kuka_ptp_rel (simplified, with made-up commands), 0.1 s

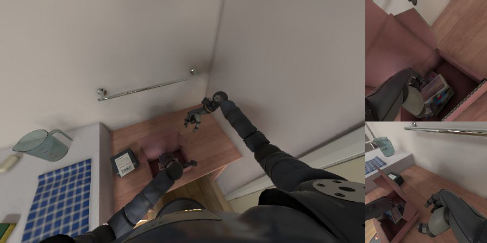R joints 32 27 -27 83 74 -84 1, 507 -126 200, -53 36 -77, 76 61 -23, 27, tips 15 17 125, 15 75 125, 7 44 74, -10 40 66, -22 39 59. L joints 3 7 -55 101 -30 -87 59, 378 25 52, -2 17 -99, -99 -12 -1, 34, tips 15 -13 124, 15 -81 126, 6 -44 73, -10 -40 63, -22 -40 56. Torso joints 858. Base. Head -10 52. Camera 124 -13 762, 61 -11 -79, -17 -98 0

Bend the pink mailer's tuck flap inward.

R: GRIP(26.7)
L: GRIP(34.7)
L: SET_little({little_x 1.0, little_y 1.1, little_z 1.0})
